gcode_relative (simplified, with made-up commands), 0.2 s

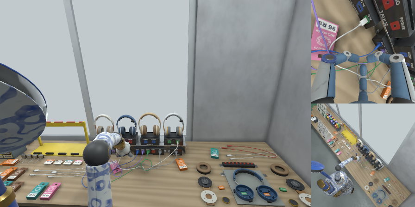R 613 47 94, 56 -5 -82, 34 -89 29, 20, tips 0 -18 133, 15 9 132, -16 9 132. Base. Camera -312 -239 784, 94 8 -33, 7 -100 -4

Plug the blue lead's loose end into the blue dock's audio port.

G91 G1 X-7.3 Y51.1 Z3.7 A0.0 B1.6 C1.2 S20.1
